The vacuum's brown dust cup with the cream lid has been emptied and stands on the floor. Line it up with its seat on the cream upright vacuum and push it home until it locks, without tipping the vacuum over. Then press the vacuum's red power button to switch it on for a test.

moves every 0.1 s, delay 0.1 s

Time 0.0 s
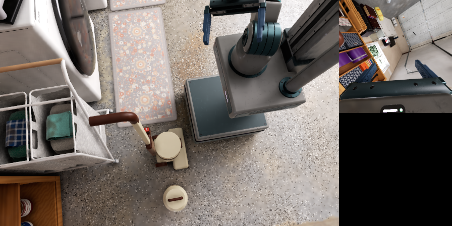C575 R535625331487507401592465486110e586652460

hold
R500501500
R500503500e500503500
R500507500e500507500
R500510500e500511500
R500513500e500514500
R500516500e500517500
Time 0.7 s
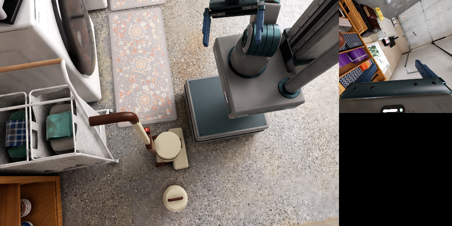C575 R535628331487507401592465486110e586654460

R500520500e500520500
R500523500e500522500
R500526500e500523501
R500524500e500522501
R500522500e500521500
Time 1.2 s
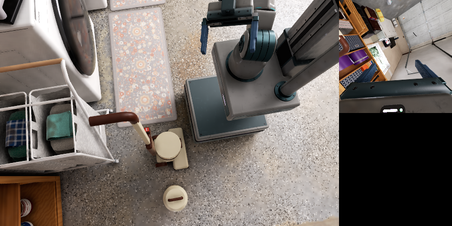C575 R536639331487507401592465486110e586665460

R500521500e500521500
R500521500e500521500
R500521500e500520500
R500519500e500519500
R500518500e500519500
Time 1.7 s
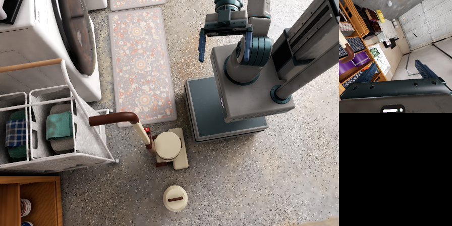C575 R536650331487507401592465486110e586676460

R500519500e500519499
R500521500e500520500
R500519500e500519500
R500519500e500519500
R500519500e500519499
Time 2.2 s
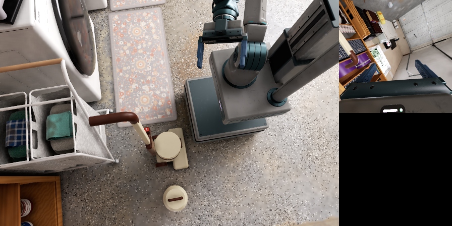C575 R536660331487507401592465486110e586686460

R500520500e500520500
R500518500e500519499
R500521500e500520500
R500520500e500520500
R500520500e500520500
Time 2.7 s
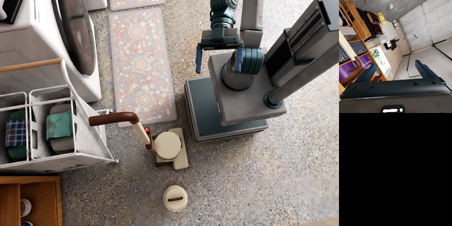C575 R536671331487507401592465486110e586696460

R500520500e500520499
R500521500e500520500
R500519500e500519500
R500518500e500519500
R500519500e500520499
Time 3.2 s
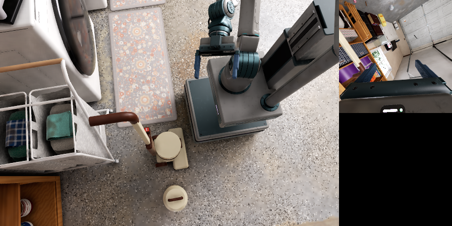C575 R536681331487507401592465486110e586706460

R500522500e500521500
R500520500e500520500
R500519500e500519500
R500519500e500519499
R500521500e500520500
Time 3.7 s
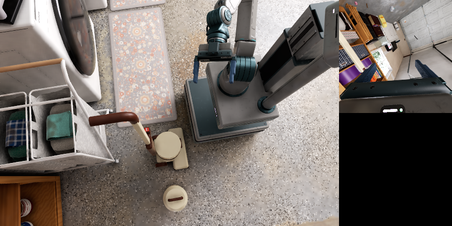C575 R536691331487507401592465486110e586717460

R500519500e500519500
R500518500e500518499
R500519500e500519499
R500520500e500520500
R500519500e500519500
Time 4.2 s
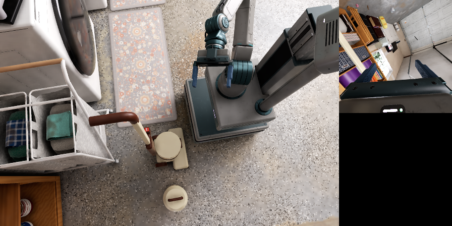C575 R536701331487507401592465486110e586727460

R500518500e500519500
R500520500e500520500
R500521500e500520500
R500519500e500519500
R500518500e500519499
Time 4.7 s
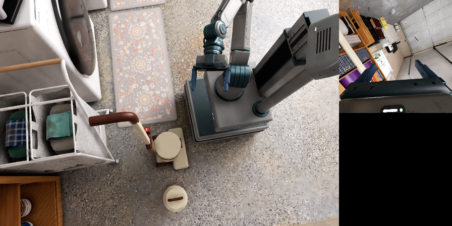C575 R536712331487507401592465486110e586737460

R500520500e500520499
R500521500e500521500
R500519500e500519499
R500515500e500518499
R500511500e500514498
